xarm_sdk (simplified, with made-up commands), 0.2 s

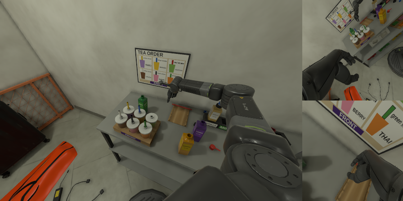R 547 -485 129, -2 18 -98, 73 -67 -14, 12, tips 15 28 125, 15 66 125, 6 43 74, -10 41 66, -21 39 59. L 350 313 379, 0 0 -100, -50 87 0, 37, tips 15 -20 124, 24 -73 125, 7 -73 125, -10 -40 66, -22 -39 60. Base. Head -30 40. Camera 67 -43 662, 66 -38 -65, -50 -87 0
right.set_servo_cartesian([546.8, -485.2, 129.2, -172.0, -6.8, 46.3])
right.set_gripper_position(104)
right.move_thumb(15.1, 27.8, 124.6)
right.move_index(15.4, 65.8, 125.4)
right.move_middle(6.3, 43.3, 73.8)
right.move_ring(-10.2, 40.5, 66.0)
right.move_little(-21.2, 39.2, 59.3)
left.set_servo_cartesian([349.9, 312.8, 379.2, -179.7, 0.2, -149.9])
left.set_gripper_position(331)
left.move_thumb(14.6, -20.3, 124.1)
left.move_index(23.5, -72.7, 125.4)
left.move_middle(6.7, -72.7, 125.3)
left.move_ring(-9.7, -40.1, 65.9)
left.move_little(-21.6, -38.6, 59.8)
base.move(0.0, 0.0, 0.0)
head.move(-30.0, 40.0)

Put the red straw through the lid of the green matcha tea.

right.set_servo_cartesian([556.2, -526.8, 111.9, -175.4, 1.6, 41.9])
right.set_gripper_position(102)
right.move_thumb(15.1, 27.9, 124.6)
right.move_index(15.3, 65.5, 125.4)
right.move_middle(6.3, 43.3, 73.9)
right.move_ring(-10.3, 40.6, 65.9)
right.move_little(-21.6, 39.1, 59.5)
left.set_servo_cartesian([349.8, 312.8, 379.2, -179.7, 0.1, -149.9])
left.set_gripper_position(330)
left.move_thumb(14.5, -20.5, 124.0)
left.move_index(23.5, -72.6, 125.4)
left.move_ring(-9.8, -40.1, 65.5)
left.move_little(-21.4, -38.6, 59.9)
